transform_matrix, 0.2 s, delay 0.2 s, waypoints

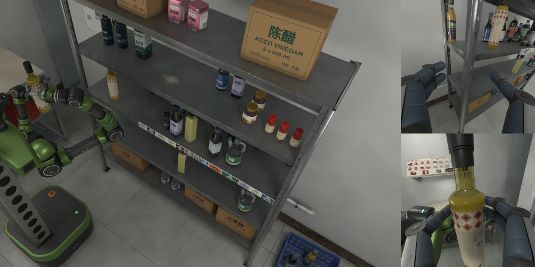R 240 -89 1394, 9 100 0, 100 -9 0, 52, tips 0 -35 144, 12 34 146, -12 34 146. L 507 233 976, 84 -53 -9, -53 -85 0, 82, tips 0 50 145, 12 -49 147, -12 -49 147. Base. Camera -385 -1367 2442, 59 31 -74, 54 -84 8
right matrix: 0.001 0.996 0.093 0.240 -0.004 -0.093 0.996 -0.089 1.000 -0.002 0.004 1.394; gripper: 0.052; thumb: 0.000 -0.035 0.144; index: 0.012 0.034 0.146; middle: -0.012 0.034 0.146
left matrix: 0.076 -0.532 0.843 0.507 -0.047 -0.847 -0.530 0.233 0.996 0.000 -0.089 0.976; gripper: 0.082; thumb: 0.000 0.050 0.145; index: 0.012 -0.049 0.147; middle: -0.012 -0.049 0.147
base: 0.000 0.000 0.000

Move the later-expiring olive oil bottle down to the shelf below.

right matrix: -0.006 0.995 0.100 0.261 -0.006 -0.100 0.995 -0.106 1.000 0.005 0.007 1.345; gripper: 0.038; thumb: 0.000 0.004 0.129; index: 0.012 0.002 0.136; middle: -0.012 0.001 0.136
left matrix: 0.075 -0.532 0.843 0.507 -0.047 -0.847 -0.530 0.233 0.996 0.000 -0.089 0.977; gripper: 0.081; middle: -0.012 -0.050 0.146
